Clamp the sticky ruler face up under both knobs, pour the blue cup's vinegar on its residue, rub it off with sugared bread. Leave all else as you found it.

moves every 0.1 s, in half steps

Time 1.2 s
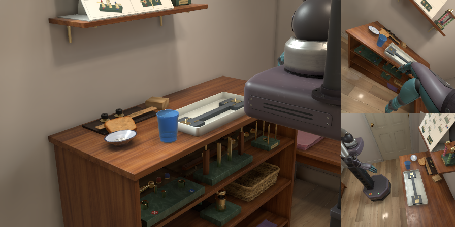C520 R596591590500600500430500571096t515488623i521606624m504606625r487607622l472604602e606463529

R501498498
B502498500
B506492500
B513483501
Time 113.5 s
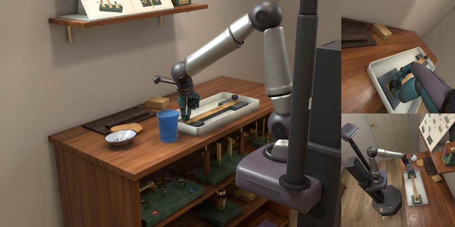C520 R509647650500600499526501597022t515527624i524563626m506566625r490542557l478541552e569545593

R502500496501598498500t501503499i500499499m500497499
R502500496500558500500t501500500i500501500m500499500
Rt500497500i500503500m500501499
Rt500494500i500506500m500502499
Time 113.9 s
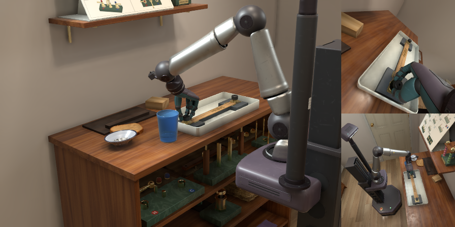C520 R509647650500600500571500571023t515528624i524563625m507569626r490542557l478541552e560548598

Rt500493500i500510500m499505499r500499502l500500502
Rt500496500i500509500r500499504l500499504
Ri500505500m500502500l500499503
R502498501i500501500m500499500
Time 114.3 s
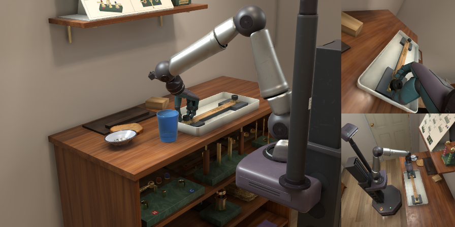C520 R509647650500600500571500570037t515521624i524573625m506573625r490541560l478540555e560548598

Ri500499500r500498503l500500502
Rr500498503
Rr500499503
Rr500500502l500500502
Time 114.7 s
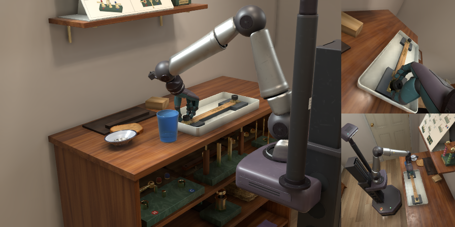C520 R509647650500600500571500570036t515521624i524572625m506572625r490539564l478540557e560548598

hold
R504498502r500501502l501499502
hold
hold
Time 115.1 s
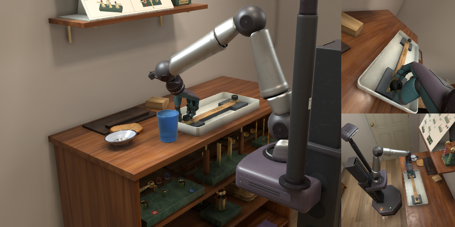C520 R509647650500600500571500570036t515521624i524572625m506572625r490540566l479539559e560548598

hold
Rt500501500i500499500
Rt500505500i500495500m500496500
hold
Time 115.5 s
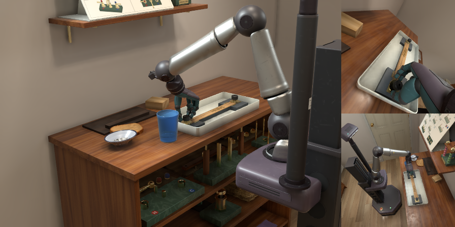C520 R509647650500600500571500570035t515522624i524572625m506572625r490540566l479539559e560548598

Rt500504500i500495500m500496500
Rt500504500i500495500m500495500
Rt500504500i500495500m500501500
Rt500504500i500497500m500501500
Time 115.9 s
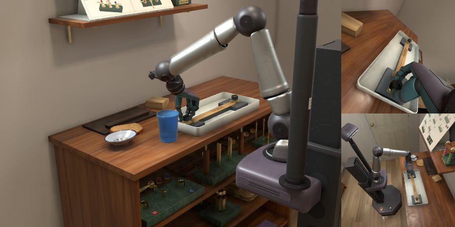C520 R509647650500600500571500570024t515527624i524564625m506568626r490540566l479539559e560548598

Rt500504499m500497499
Rt501511497i499496499m500492498r500500497l500500498
R503500499t501511497
Rt500508498m500494498l501500497
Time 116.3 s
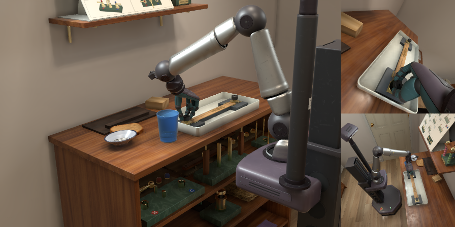C520 R509647650500600500571500570021t516529624i523562625m506568625r491540564l479539558e560548598

Rt500510497m500493498r500500497l501501497
R503498499500504500500t500512496i499495498m500492497
R503498499500526500500t501513496r499500497l500500498
R503498499500558500500t500514496i499494498m500490497r499500497l500500498
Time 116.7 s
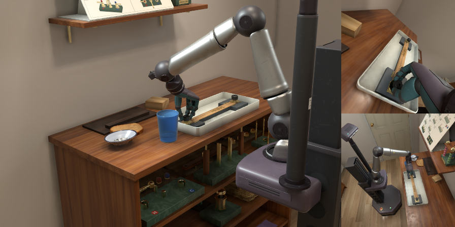C520 R509647650500600500574500567020t515530624i523562625m506568625r490540561l479540555e559549598

R500498500500586500500t501514496l500500498
R500498500500600500500t503516495i499493498m499489496r500501497l500501498e447538544
R501498498498584499500t505518495m499487495l500501498
R502500496498550499500t506519494i499494498m498484494r500501498
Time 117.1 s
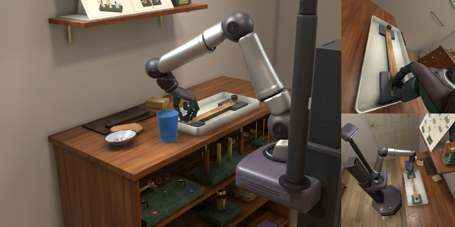C520 R509647651500600501598500520012t516536622i523557623m507568626r490541558l478541553e551554605

Rt501512496m498483494r500501499
Rt500509497i500497499m498484494r500501499l500501499
Rt500507498i500499500m499487496
Rt499504499i500501501m499488496r500501499
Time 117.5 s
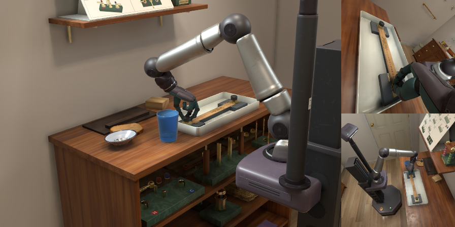C520 R509647651501600500599499511008t516537622i522554622m506568626r490542557l478541551e550555606

R499498497t499502499i500503501m500489496r500501499
Rt499500500i500503501m499490497
Rt499499500i501503501m500491497
Rm499493498
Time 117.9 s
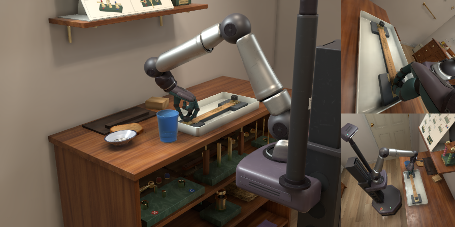C520 R509647651501600500599499511012t516536623i523557624m507568626r490543556l478542551e550555606

R499500497i500499500m500498499
Rt500500499i499499499m500501500
Rt500498500i499502500m500503500
Rt500495500i500505500m500505500
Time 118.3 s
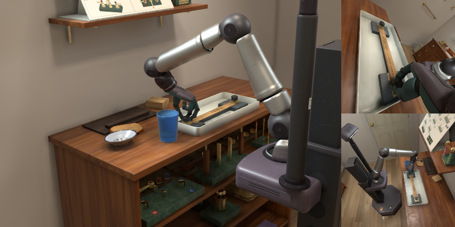C520 R509647650501600500599499511013t516535622i522556623m507569626r490543556l478542551e550555606

Rt499490501i501511501m500506499r500499502l500500502
Rt499490501i501511501r500498506l500499503
Rt499492501m500500499r500499505l501497505
Rt500496501i501505501m499497500r500499503l501498505
